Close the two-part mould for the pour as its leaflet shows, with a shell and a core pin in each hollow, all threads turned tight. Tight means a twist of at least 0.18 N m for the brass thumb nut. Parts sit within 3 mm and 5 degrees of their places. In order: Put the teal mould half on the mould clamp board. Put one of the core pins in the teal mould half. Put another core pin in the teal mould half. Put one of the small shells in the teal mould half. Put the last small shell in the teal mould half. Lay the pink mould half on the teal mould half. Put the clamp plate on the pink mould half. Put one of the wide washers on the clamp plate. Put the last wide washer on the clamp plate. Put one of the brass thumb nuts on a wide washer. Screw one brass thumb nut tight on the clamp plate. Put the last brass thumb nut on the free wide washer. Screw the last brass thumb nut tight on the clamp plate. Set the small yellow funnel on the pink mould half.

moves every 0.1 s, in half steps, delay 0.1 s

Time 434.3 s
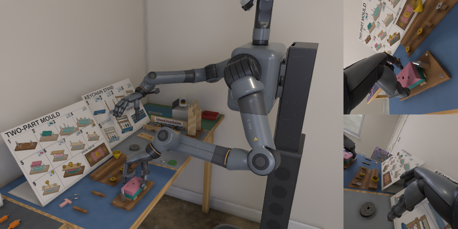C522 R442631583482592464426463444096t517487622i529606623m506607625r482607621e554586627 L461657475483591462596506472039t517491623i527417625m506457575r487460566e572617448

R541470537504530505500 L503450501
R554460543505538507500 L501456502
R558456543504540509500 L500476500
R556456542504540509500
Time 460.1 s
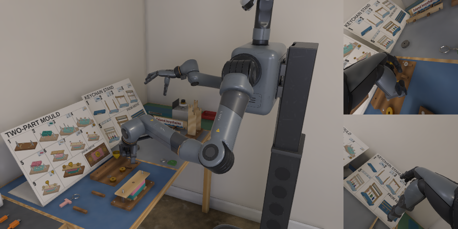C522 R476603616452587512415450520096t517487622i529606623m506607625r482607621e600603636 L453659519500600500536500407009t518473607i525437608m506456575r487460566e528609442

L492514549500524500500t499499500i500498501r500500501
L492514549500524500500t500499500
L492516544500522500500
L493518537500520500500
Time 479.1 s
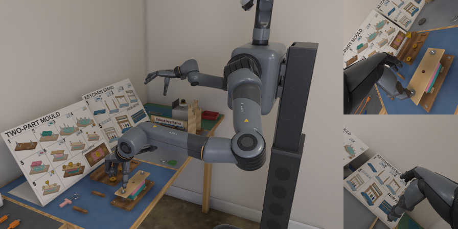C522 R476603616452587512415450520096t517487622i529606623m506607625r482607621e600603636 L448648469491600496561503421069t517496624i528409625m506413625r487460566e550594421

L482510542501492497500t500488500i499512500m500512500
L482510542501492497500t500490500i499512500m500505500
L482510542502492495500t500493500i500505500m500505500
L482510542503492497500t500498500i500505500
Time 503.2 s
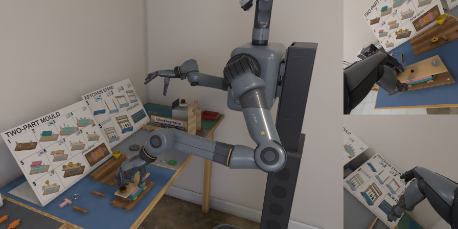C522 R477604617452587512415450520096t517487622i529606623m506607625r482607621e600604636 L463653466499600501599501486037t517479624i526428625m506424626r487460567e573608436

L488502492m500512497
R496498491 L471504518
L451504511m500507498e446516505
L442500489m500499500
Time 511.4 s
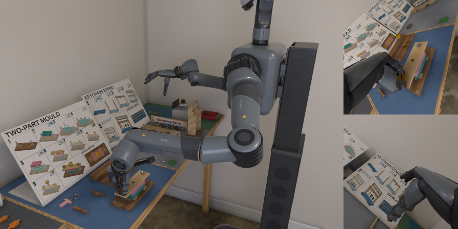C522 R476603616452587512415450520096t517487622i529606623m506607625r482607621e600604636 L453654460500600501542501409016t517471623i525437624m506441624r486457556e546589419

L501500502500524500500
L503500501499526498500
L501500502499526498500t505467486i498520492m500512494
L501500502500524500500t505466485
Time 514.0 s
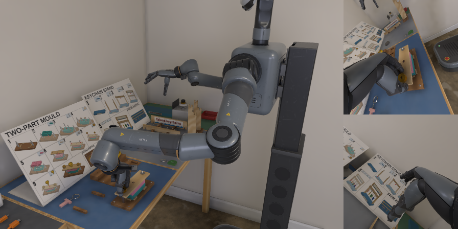C522 R476603616452587512415450520096t517487622i529606623m506607625r482607621e600604636 L453654460500600501491501400035t517479623i526427625m506428625r487459566e533589422

hold
L502500499500464500500
L502500499497428499500
L504500500498414501500
L503500501501414502500
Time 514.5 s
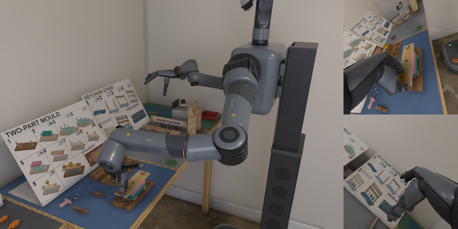C522 R476603616452587512415450520096t517487622i529606623m506607625r482607621e600604636 L454654460501600500525500403034t517478623i526428625m506428625r487459567e544589419

L500502500500414500500
L498502501498414501500
L501500502499414503500e562542525
L501500502499420503500
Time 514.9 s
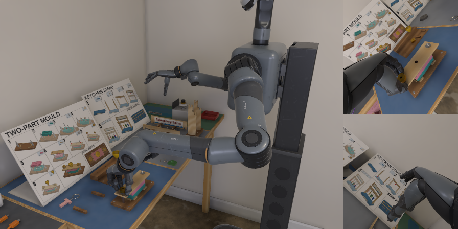C522 R476603616452587512415450520096t517487622i529606623m506607625r482607621e600604636 L454654460501600500579499439034t517478623i526428625m506428625r487459567e557594421

L501500502501450502500
L498498501501482502500
hold
L500502500
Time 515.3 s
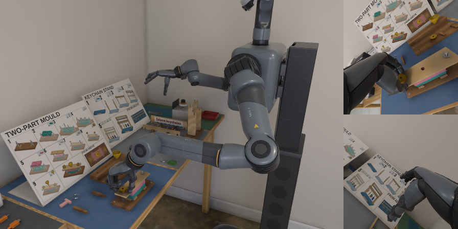C522 R476603616452587512415450520096t517487622i529606623m506607625r482607621e600604636 L454654461500600500594500466034t517478623i526428625m506428625r487459567e561599425

Lt500498500i500503500m500503500
Lt500496500i500505500m500505500
Lm500505500
Lt499496500i500505500m500505500
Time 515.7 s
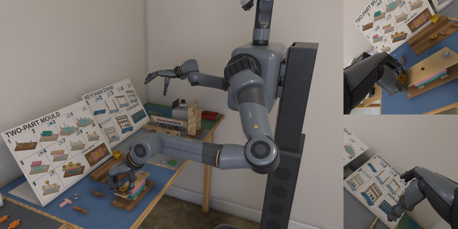C522 R476603616452587512415450520096t517487622i529606623m506607625r482607621e600604636 L454654461500600500594500466030t517477623i526430625m506431625r487459567e561599425

Lt499497500i500505500m500505500
Lt500496500i500505500m500505500
Lt500496500i500505500m500502500
Lt501495499i500503499m500503499
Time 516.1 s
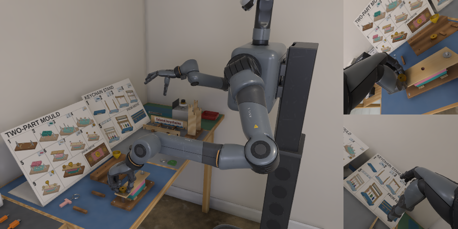C522 R476603616452587512415450520096t517487622i529606623m506607625r482607621e600604636 L454654461500600500594500465021t517473624i525436625m506436625r487459567e561599425

Lt502480493i499510496m500510495r500500498
Lt504467487i499516494m500516492r500500497
Lt503474490i499513495m500513494
L500498500i499514495m500514494r500500497
Lt502475491r500500497
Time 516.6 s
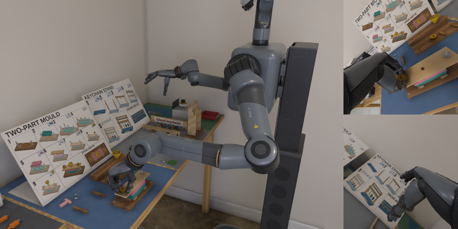C522 R476603616452587512415450520096t517487622i529606623m506607625r482607621e600604636 L454654461500600500594500465017t517471623i525438624m506437624r487459564e562599425

hold
Lr500500497
hold
L500498500500510500500
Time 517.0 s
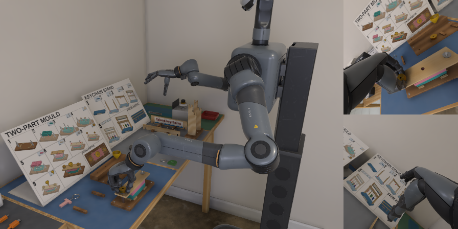C522 R476603616452587512415450520096t517487622i529606623m506607625r482607621e600604636 L454654461500600500594500466017t517471623i525438624m506437624r487459560e562599425

L500498500499520498500r500499497
L500498500499524498500
L500498500500526500500t502471488i499515494m500515493
L500498500501526502500t502467486i499517494m500517493r500499499
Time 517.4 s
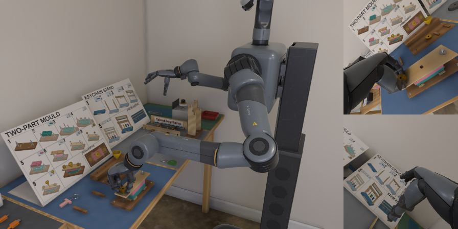C522 R476603616452587512415450520096t517487622i529606623m506607625r482607621e600604636 L454654461501600500589499455017t518471623i525438624m506437624r487458558e559596422

L500498500500524500500t503464484i498519493m500518492
L499498498500524500500
L499500498500524500500m500518491
L500500500500524500500t502464483
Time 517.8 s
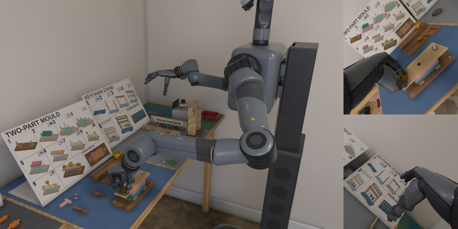C522 R476603616452587512415450520096t517487622i529606623m506607625r482607621e600604636 L454654460501600500578500437016t519471623i525438624m506438624r486458557e555590418

L500500500500526500500
L500500500500526500500
L500500500499524498500
L500500500499518498500t499465484
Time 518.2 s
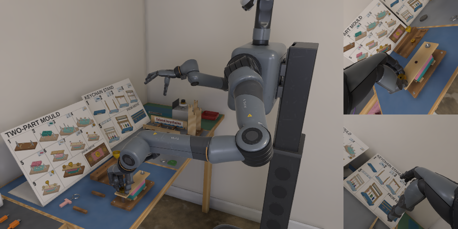C522 R476603616452587512415450520096t517487622i529606623m506607625r482607621e600604636 L454654460500600500566500425016t521470623i525438625m506439624r486458557e552588417

L500500500500512500500
L500500500500500500500
Lt497465484m500516492
hold
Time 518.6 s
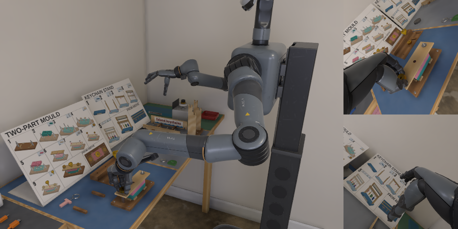C522 R476603616452587512415450520096t517487622i529606623m506607625r482607621e600604636 L454654460501600500561500421016t521470623i525438625m506439624r486458557e550587417

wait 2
Lt499469487i499518493m500515493
Lt498485495i499508497m500507497
Lt500501500i500499500m500500501
Lm500499500
Lt499501500i500499500m500498500
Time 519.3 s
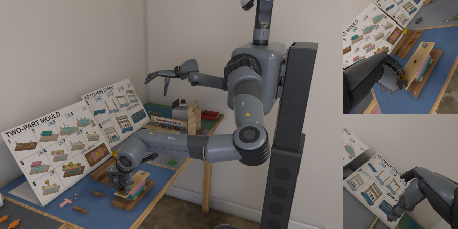C522 R476603616452587512415450520096t517487622i529606623m506607625r482607621e600604636 L454654460501600500561500421020t521473623i525436625m506437625r486458557e550587417

Lt499501500i500498500m500498499
Lt499503500i500496500m500496500
Lt497507500i501491500m500491500r500501504
Lt497507500i501491500m500493500r500502506
Lt497503500i501492500r500502507
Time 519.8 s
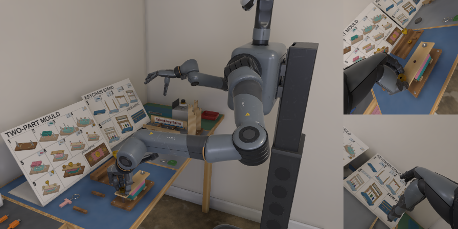C522 R476603616452587512415450520096t517487622i529606623m506607625r482607621e600604636 L454654460501600500561500421033t519478623i526429625m506429625r487459560e550587417

Lr500501505
Li500497500r500500504
Li500499500
hold
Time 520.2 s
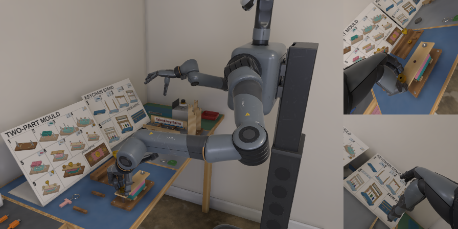C522 R476603616452587512415450520096t517487622i529606623m506607625r482607621e600604636 L454654460501600500561499421036t517479623i526424625m506428624r487460566e550587417

Li500501500r500500501
Lt500501500m500499500
L500490500i500502500
L500478500m500499500
L499470513500496500500
L496466532500490500500i500501500
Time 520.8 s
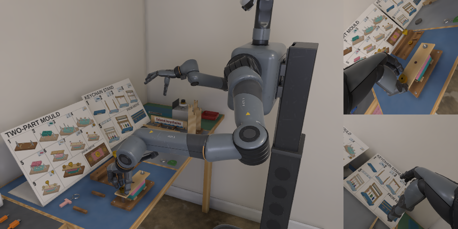C522 R476603616452587512415450520096t517487622i529606623m506607625r482607621e600604636 L454651461501600500561499421037t517480623i526426625m506427624r487460567e550586417

L488474561500482500500
L483490591500476500500
L481498607500472500500
L480500610501470502500
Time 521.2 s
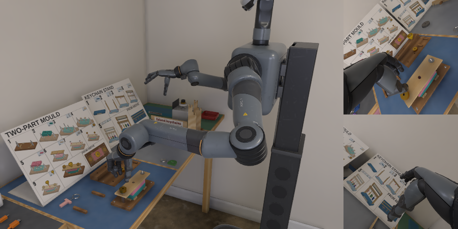C522 R477603616452587512415450520096t517487622i529606623m506607625r482607621e600604636 L451647476501600500572499431036t517480623i526427625m506427624r487460567e545590420

L479500608501468502500
L481500607501468502500
L480504605501468502500
L481512603500468500500
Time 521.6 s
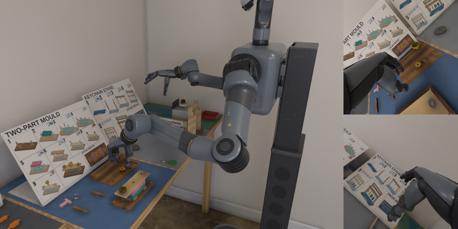C522 R476603616452587512415450520096t517487622i529606623m506607625r482607621e600604636 L447647500501600500587499450036t517480623i526427625m506427624r487460567e536605433

L487536579500476500500
L492564544
L498568516501498502500
L500554500
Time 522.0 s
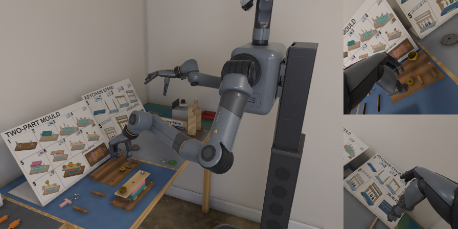C522 R476604617452587512415450520096t517487622i529606623m506607625r482607621e600604636 L444657515501600499593499463036t517480623i526427625m506427624r487460567e532613444

L501534497
hold
hold
hold
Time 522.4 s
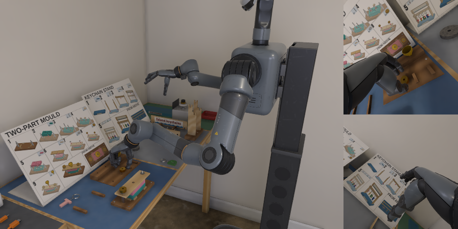C522 R476603616452587512415450520096t517487622i529606623m506607625r482607621e600604636 L444663515500600500593499463036t517480623i526427625m506427624r487460567e533614445

L501500497
L501504497
L499508498
L499510498
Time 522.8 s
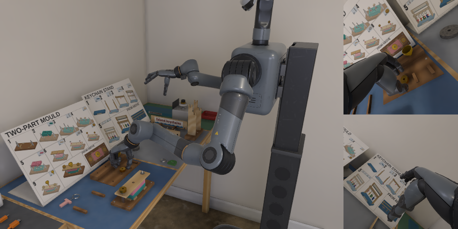C522 R476603616452587512415450520096t517487622i529606623m506607625r482607621e600604636 L444663514500600500593500463036t517480623i526427625m506427624r487460567e534614445

L499510498
L499510498
L500510500
L500510500
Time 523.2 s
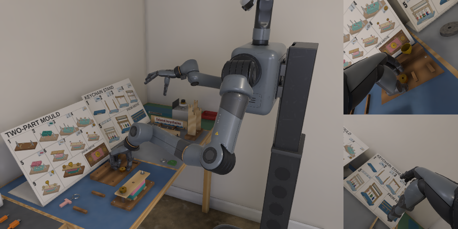C522 R476603616452587512415450520096t517487622i529606623m506607625r482607621e600604636 L444665514501600500593499463036t517480623i526427625m506427624r487460567e534614445

hold
hold
L500500500
Lt500495500i500505500m500505500
hold
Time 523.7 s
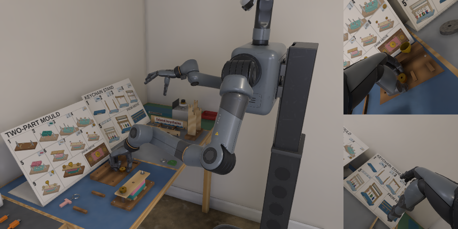C522 R476603616452587512415450520096t517487622i529606623m506607625r482607621e600604636 L444667514500600500593500463036t517480623i526427625m506427624r487460567e534614446

Li500505500m500505500
Lt500496500i500505500m500505500
Li500505500m500505500
Lt500497500i500505500m500505500
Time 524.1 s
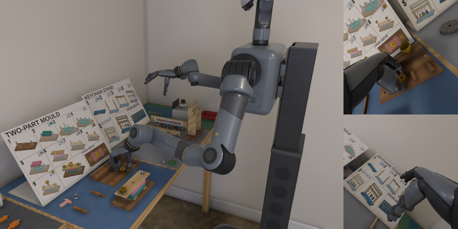C522 R476603616452587512415450520096t517487622i529606623m506607625r482607621e600604636 L444667514500600500593500463024t517474623i525434625m506434625r487460567e534614446

Lt500499500i500501500m500505500
Lt500501500i500499500m500505500
Lm500505500
Lt500495499i500503499m500501499
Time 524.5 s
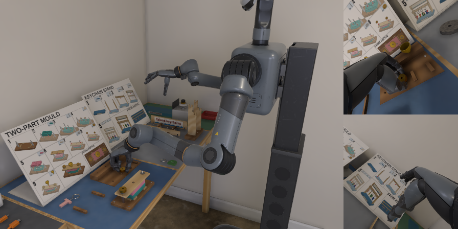C522 R476603616452587512415450520096t517487622i529606623m506607625r482607621e600604636 L444667514500600500593500463021t517475624i525435625m506439625r487460567e534614446

Lt500490498i500506499m500501499r500500497
Lt500491498i500505499m500500499
Lt501494499i500503500r500500497
Li500504499m500502499r500500497
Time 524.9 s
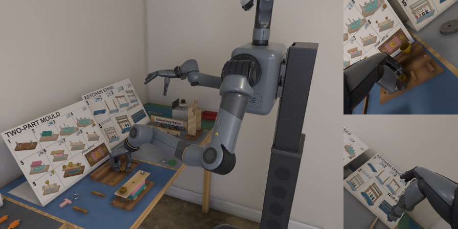C522 R476603616452587512415450520096t517487622i529606623m506607625r482607621e600604636 L444667514500600500593500463019t516473623i525436625m506439625r487460564e534614446

Lt501493499m500503499r500500497
Lr500500497
Li500505499m500504499r500500497
L500496500
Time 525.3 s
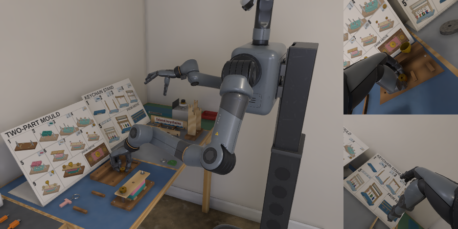C522 R476603616452587512415450520096t517487622i529606623m506607625r482607621e600604636 L444667514500600500593500463019t516473624i525436625m506439625r487460561e534614446

L500488500
L500482500t502492498r500499498
L502482499
L507480495500496500500
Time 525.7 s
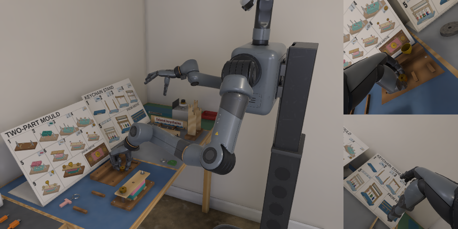C522 R476603616452587512415450520096t517487622i529606623m506607625r482607621e600604636 L444665514500600500593499463019t516473624i525436625m506439625r487459559e534614445

L514476486500488500500
L531468470500476500500
L554462448502462499500
L571458435500452500500r500499499
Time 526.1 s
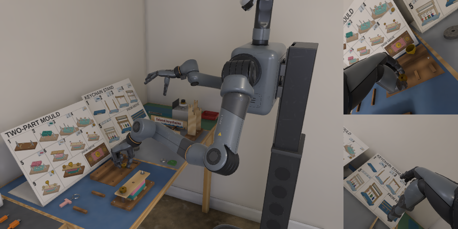C522 R476604616452587512415450520096t517487622i529606623m506607625r482607621e600604636 L449658509500600500597500476019t517473623i525436625m506440625r487459557e543615443

L575456429500446500500t501491498i500506498m500503498
L567460436500452500500t501490498m500504498
L553468449500462500500t501489497
L535482464499472498500
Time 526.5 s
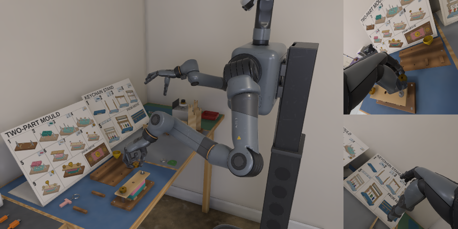C522 R477603616452587512415450520096t517487622i529606623m506607625r482607621e600604636 L464649495500600501599500512018t517473624i525436625m506440624r486458557e560615442

L521498478499482498500e521496498
L511508491
L505512496497498499500
L502510499
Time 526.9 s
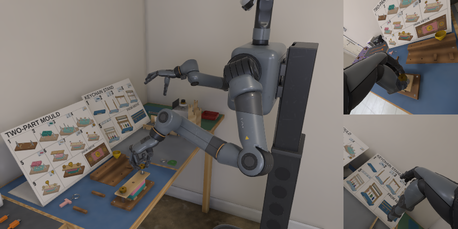C522 R476603616452587512415450520096t517487622i529606623m506607625r482607621e600604636 L468649491500600501597500523018t517472623i525436625m506440624r486458556e563614441

L500504500500500500500
hold
hold
hold
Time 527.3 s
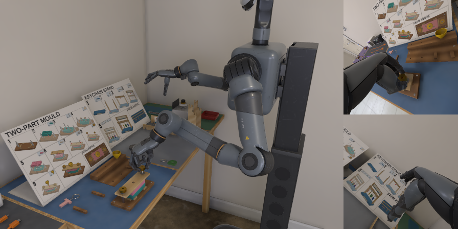C522 R476603616452587512415450520096t517487622i529606623m506607625r482607621e600604636 L468650490500600500597500523018t517472623i525436625m506440624r486458556e564614441

L501502502
L501506502503498501500
L503510501
L502512499
L500510500
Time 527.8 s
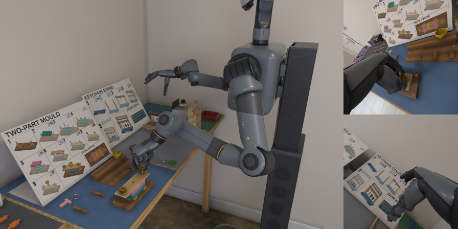C522 R476603616452587512415450520096t517487622i529606623m506607625r482607621e600604636 L468651491500600502597500524018t517472623i525436625m506440624r486458556e565614442

L500506500
hold
hold
L501500502500528500500
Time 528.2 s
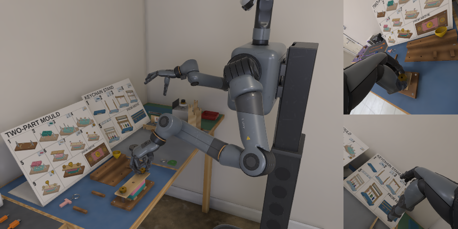C522 R476603616452587512415450520096t517487622i529606623m506607625r482607621e600604636 L468652491500600502597500524018t517472623i525436625m506439624r486458556e565614442

L501500502500554500500
L500500500500564500500
L500500500500564500500t501490498i499508498
L501500502500564500500
